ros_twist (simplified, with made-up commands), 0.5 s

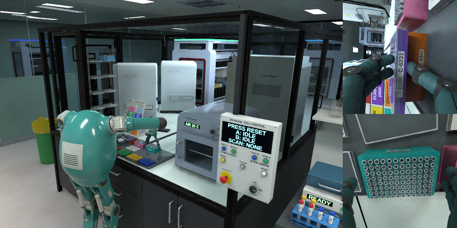R 497 -267 65, 1 0 -100, 33 94 1, 126, tips 0 -75 145, 12 75 146, -12 73 147. L 536 36 57, 74 -64 -19, -18 7 -98, 16, tips 0 17 146, 12 -16 147, -12 -17 147. Base. Camera -1442 -1201 938, 90 35 -26, 37 -93 1

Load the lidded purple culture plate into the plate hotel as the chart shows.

right_twist: {linear: {x: 0.001, y: 0.000, z: -0.038}, angular: {x: 0.00, y: 0.00, z: 0.00}}
right_gripper: {position: 0.126}
right_thumb: {thumb_x: 0.000, thumb_y: 0.000, thumb_z: 0.000}
right_index: {index_x: 0.000, index_y: 0.000, index_z: 0.000}
right_middle: {middle_x: 0.000, middle_y: 0.000, middle_z: 0.000}
left_twist: {linear: {x: 0.000, y: 0.000, z: 0.000}, angular: {x: -0.01, y: -0.01, z: 0.00}}
left_gripper: {position: 0.000}
left_thumb: {thumb_x: 0.000, thumb_y: -0.035, thumb_z: -0.017}
left_index: {index_x: 0.000, index_y: 0.026, index_z: -0.012}
left_middle: {middle_x: 0.000, middle_y: 0.026, middle_z: -0.012}
cmd_vel: {linear: {x: 0.000, y: 0.000}, angular: {z: 0.000}}
